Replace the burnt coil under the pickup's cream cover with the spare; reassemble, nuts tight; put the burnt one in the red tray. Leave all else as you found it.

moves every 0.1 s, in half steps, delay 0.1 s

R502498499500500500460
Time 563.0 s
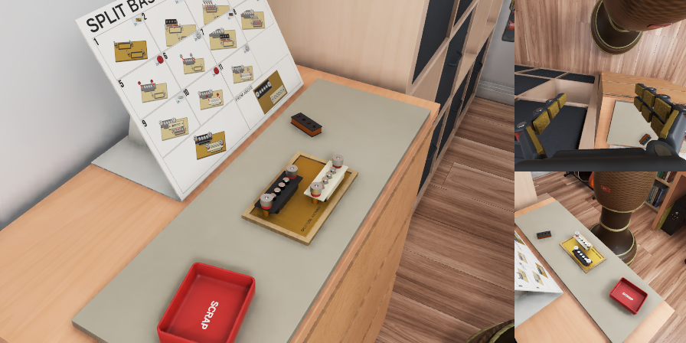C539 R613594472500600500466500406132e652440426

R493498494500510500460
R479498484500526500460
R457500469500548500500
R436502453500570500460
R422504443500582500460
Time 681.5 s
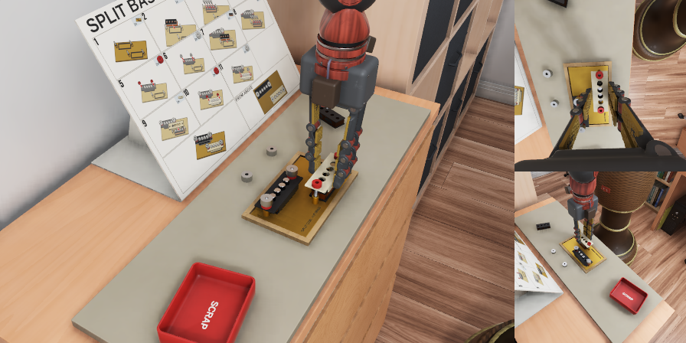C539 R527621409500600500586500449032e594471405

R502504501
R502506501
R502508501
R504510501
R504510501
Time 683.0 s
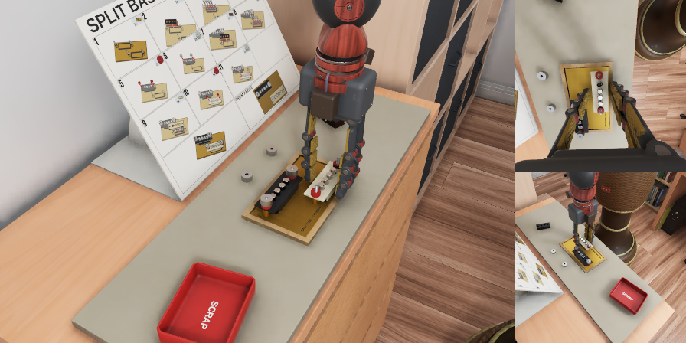C539 R527626409500600500585500448044e592474405

hold
R502488501
R502478501
R502462501
R499454502499494502482
R484456506499472502500
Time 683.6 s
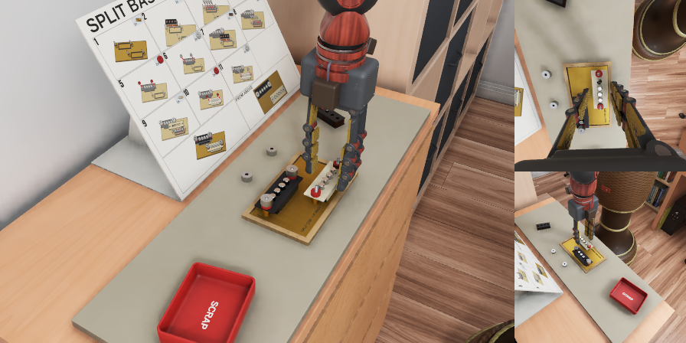C539 R527621409500600500586500448044e594471405

R464468509500446500500
R434484515501418498500
R411494521500404500500
R400498524498410499500
R405498522499430502500
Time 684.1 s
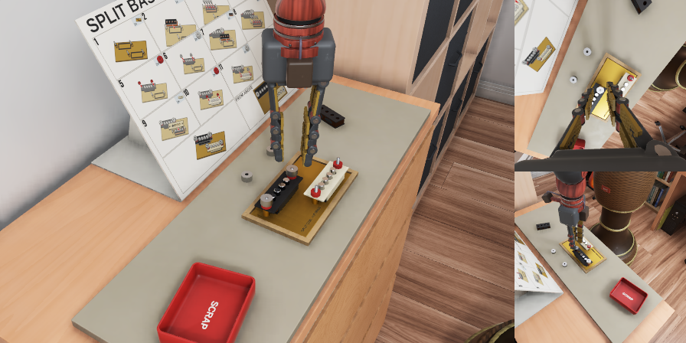C539 R510615413500600500599500511026e590474407

R429502518499460502500
R456510511
R480524505
R495534503
R503534503
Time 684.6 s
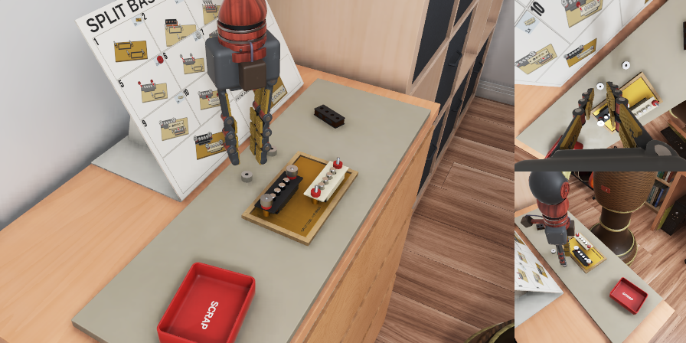C539 R496620416501600499594499535026e580486409

R504524501
hold
R502500501
hold
hold
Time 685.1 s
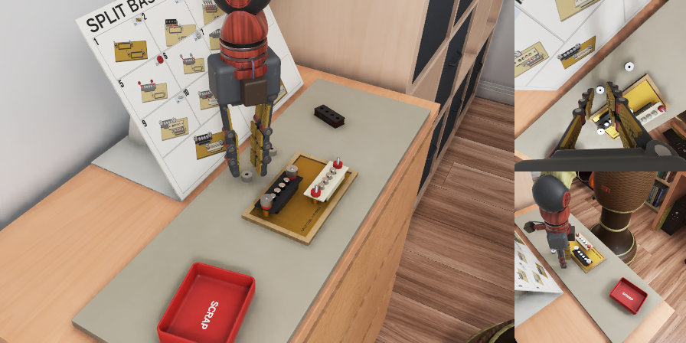C539 R496625416500600499594500535026e578490409

R502502501
R504510501499500502483
R504514501
R504510501500500500500
R502504501
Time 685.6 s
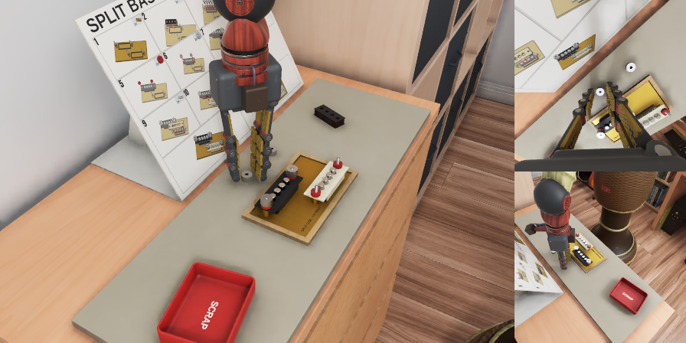C539 R496628416500600499594500535023e578491409

hold
hold
hold
hold
hold
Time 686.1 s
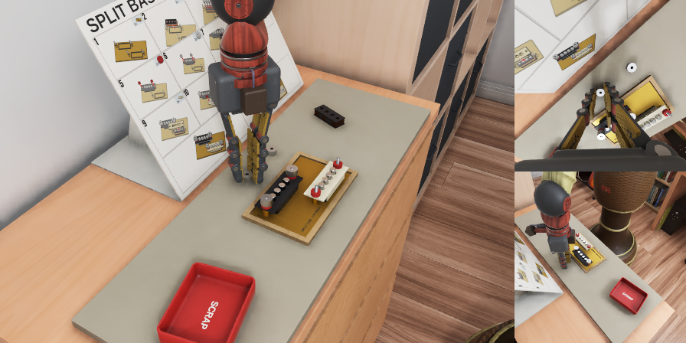C539 R496628416500600499594500535015e577492409

R504490501
R504482501
R502470501
R502458501
R502452501
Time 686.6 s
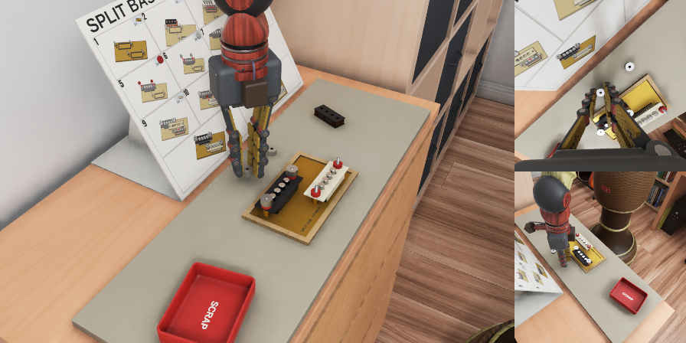C539 R496624416500600499594500535015e578490409

R506452500500496500500
R516462494500472500500
R531474484500444500500
R558488468500418500500
R579498455500404500500
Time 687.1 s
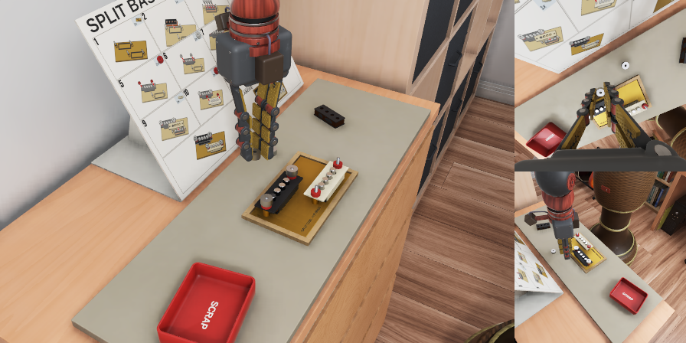C539 R500615413500600500580500560015e583482408

R588502450499412498500
R585502453499430498500
R566502464499460498500
R543502479
R522500489
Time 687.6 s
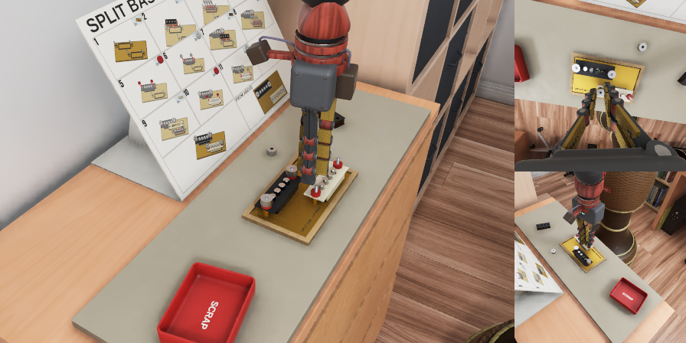C539 R521617401500600500531500595015e593471401

R507496498500500500500
R502496501
hold
hold
R504504501
R501512502
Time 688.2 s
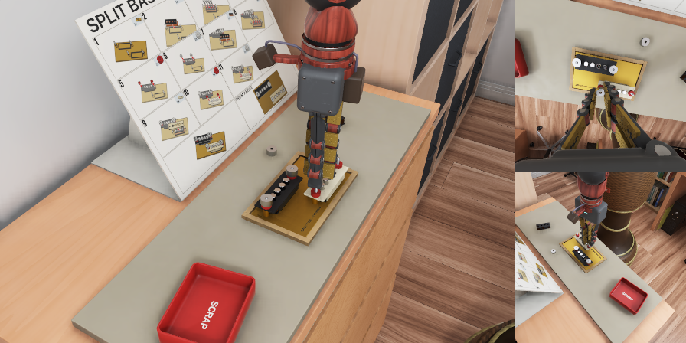C539 R522617400500600500531500595015e593471401

R501514502
R502510501
R502504501
hold
hold
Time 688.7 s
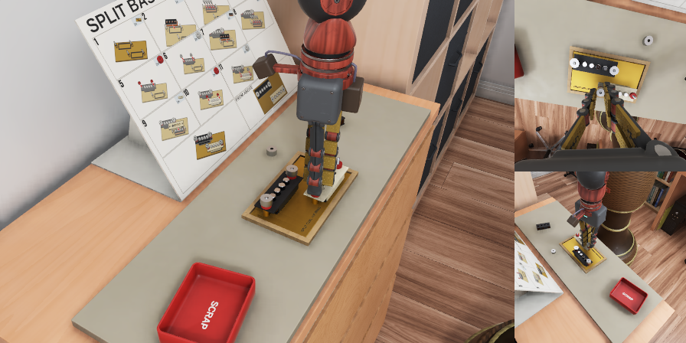C539 R522620401501600500531500595015e592473401

R502498501499546502500
R502498501499592502500
R502498501500614500500
R502498501500618500500
R502498501500620500500
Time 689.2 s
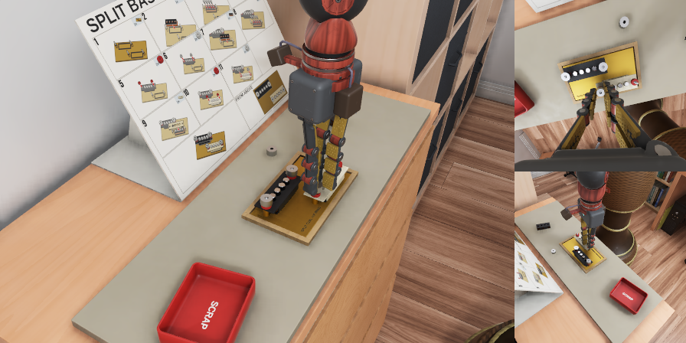C539 R521621401500600500583500556015e592473401

R502498501500620500500
R502498501500620500500
R502498501500620500500
R502498501500620500500
R502498499500620500500
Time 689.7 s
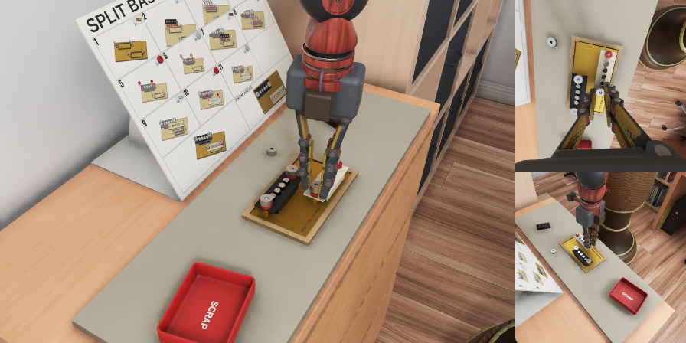C539 R521621401500600500592500460015e592473401

R502498499500620500500
R502498499500620500500
R502498499500620500500
R502498499500620500500
R502498499500620500500
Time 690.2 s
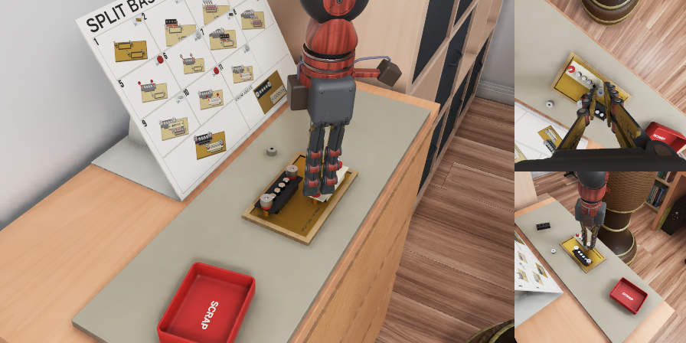C539 R522621401500600500493500400015e592473400

R502498499500620500500
R502498499500620500500
R502498499500620500500
R501498498500620500500
R501498498502620501500
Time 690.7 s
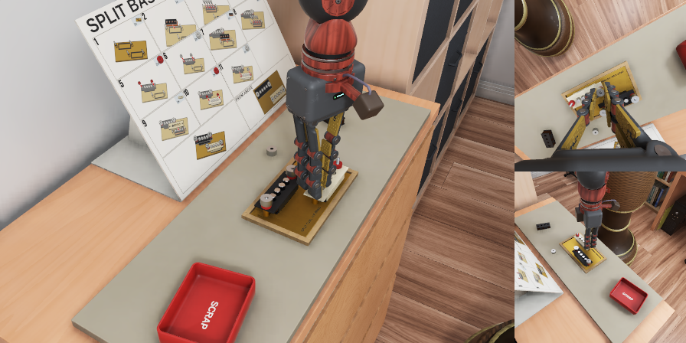C539 R522621401500600500412501453015e592473400

R501498498502620501500
R500498500499620502500
R500498500499620502500
R500498500499620502500
R500498500501616502500
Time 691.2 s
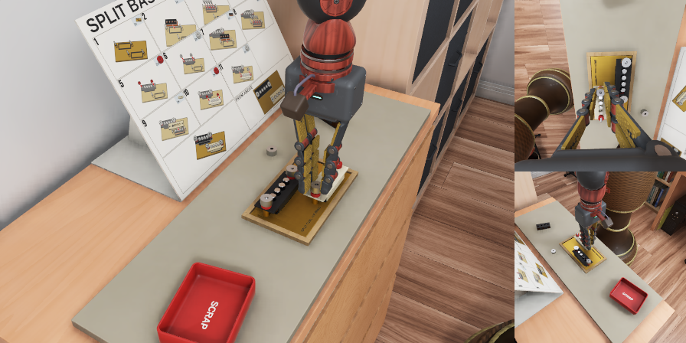C539 R522621401501600500419501559015e592474401

R502498501501606502511
R502498501502566501500
R502498501500524500500
hold
hold
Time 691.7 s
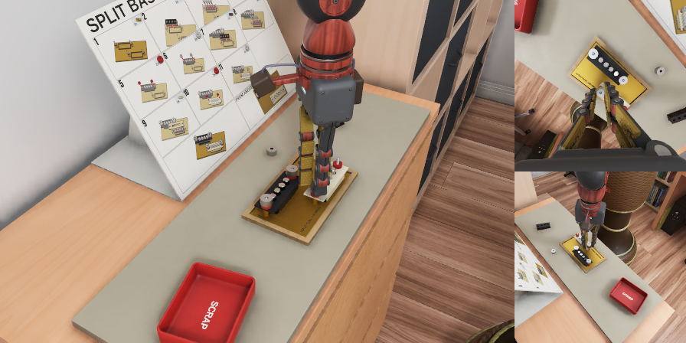C539 R522621401501600500480501598015e592474401

R502496501
hold
hold
R504496501500492500500
R504496501500450500500
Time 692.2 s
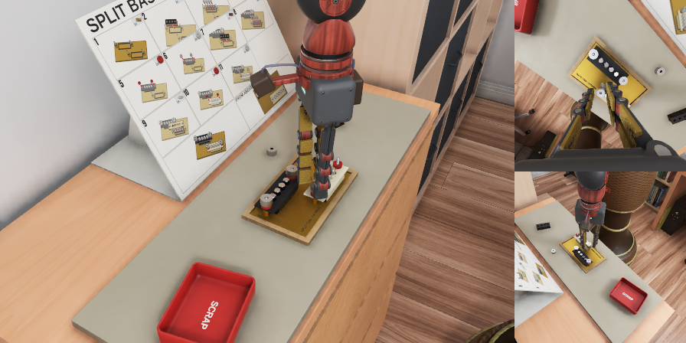C539 R521621400501600500479500598026e592473401

R502496501499406502500
R502496501499384502500
R501496502500380500500
R501496502500380500500
R502498501498380499500
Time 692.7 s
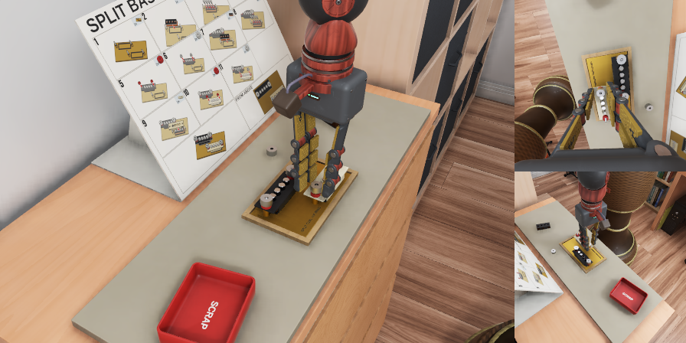C539 R521621401500600501410500543026e592473400

R504498501498380499500
R503496503500380500500
R504496501500380500500
R502496501500380500500
R502496501498380499500
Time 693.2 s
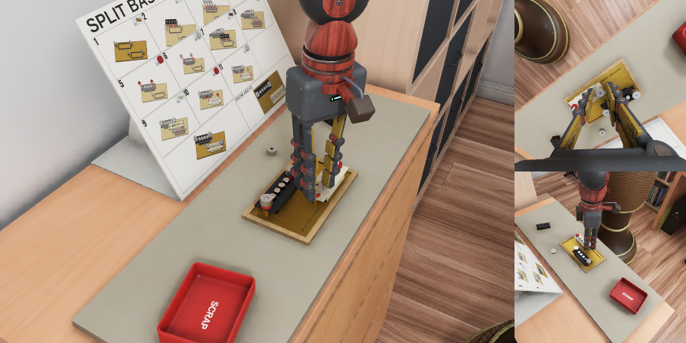C539 R522621400500600501422500437026e592473400

R502496501498380499500
R501496502500380500500
R501496502500380500500
R502496501500380500500
R502496501498382501500
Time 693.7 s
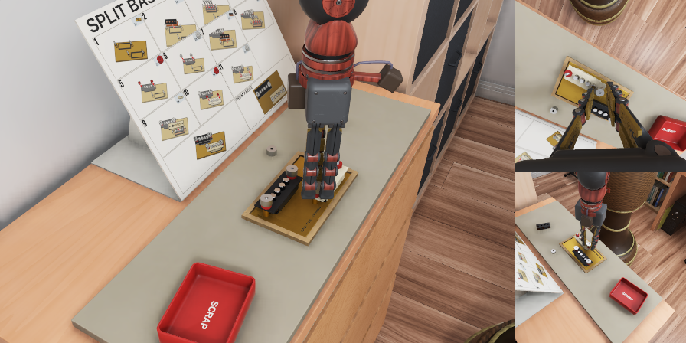C539 R521621401500600501512501401026e592473400

R504496501498380499500
R504496501500380500500
R502496501499380502500
R502496501499380502500
R502496501500380500500
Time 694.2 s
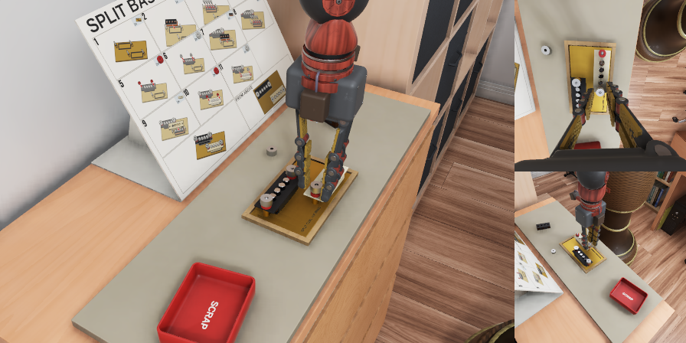C539 R522621401500600500598500478026e592473401

R502496501500380500483
R502498501498380499500
R504496501498390499500
R504496501500430500500
R502496501499482502500
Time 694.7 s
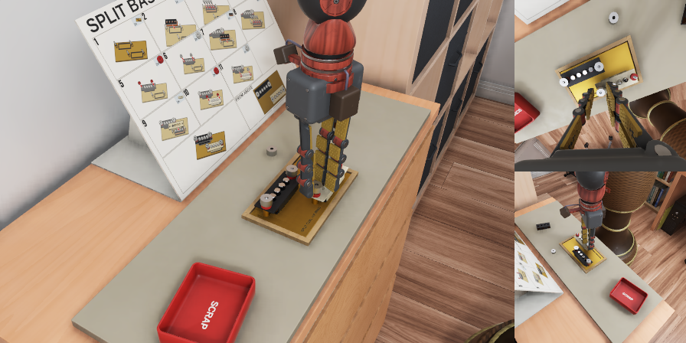C539 R522621400501600499573500569024e592474401

R502498501500546500500
R502498501500596500500
R502496501502616501500
R502496501502620501500
R502496501500620500500
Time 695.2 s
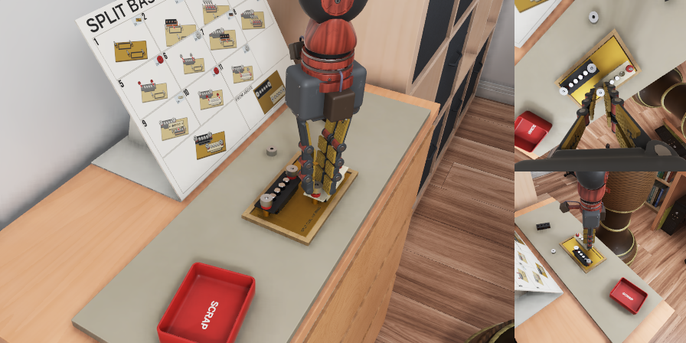C539 R521621401500600500598500518015e592473401

R502496501500620500500
R502496501500620500500
R502496501500620500500
R502496501499620502500
R502496499499620502500
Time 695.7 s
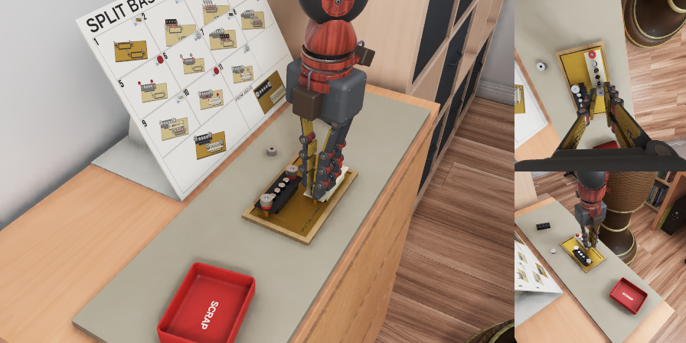C539 R521621401500600500568500426015e592473401

R502496499500620500500
R502496499500620500500
R502496499500620500500
R502496499500620500500
R502496499500620500500
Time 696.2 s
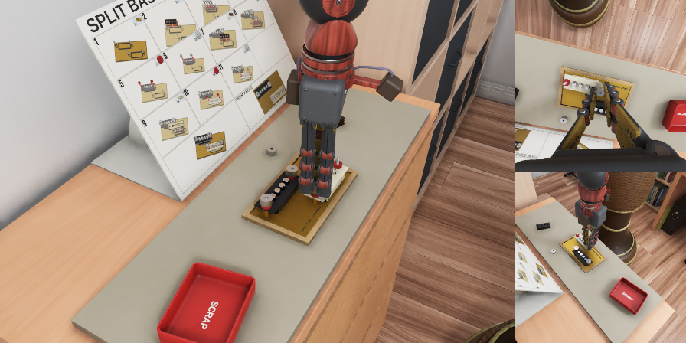C539 R522621401500600501453501412015e592473400

R502496499500620500500
R502496499502622501500
R502496499502622501500
R502496501499620502500
R502496501499620502500
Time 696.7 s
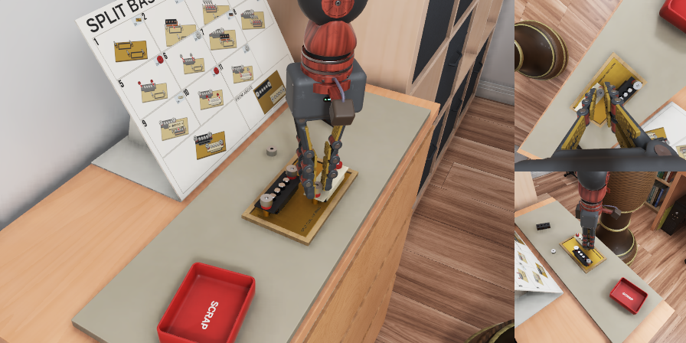C539 R522621401501600501400501493015e592474400

R502496501499620502500
R500496500500620500500
R500496500502620501500
R502496501502610501511
R502496501499570502500
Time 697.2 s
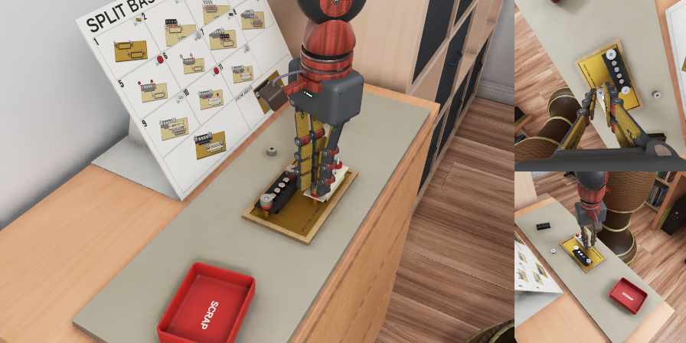C539 R522621401501600500450500587015e592474401

R502496501499526502500
Re484504498
hold
hold
hold
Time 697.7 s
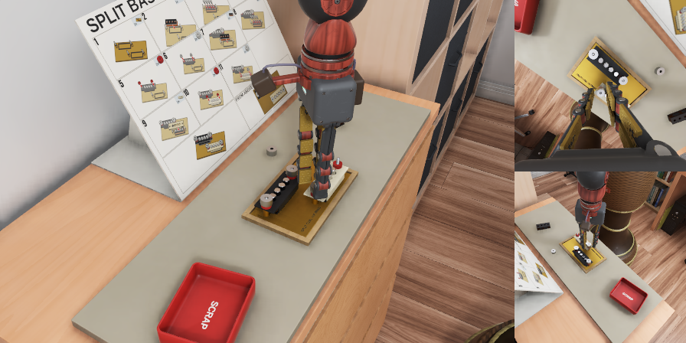C539 R521621400500600500480500598026e592473401

hold
hold
R502498501500450500500
R502498501500400500500
R502496501500382500500
R504496501500382500500
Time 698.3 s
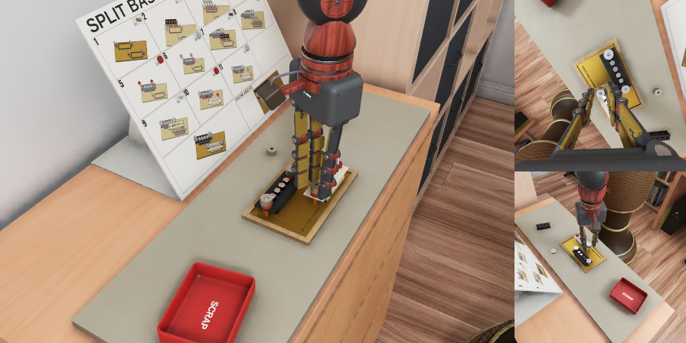C539 R521621400500600500437500578026e591473400

R504496501498380499500
R503496503498380499500
R501496502500380500500
R502496501500380500500
R502496501498380499500
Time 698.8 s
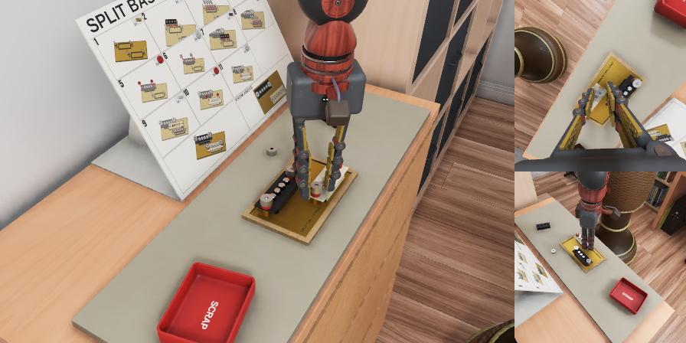C539 R521621401500600501403500477026e592473400

R502496501498380499500
R503496503500380500500
R504496501499380502500
R502496501498380499500
R502498501500380500500
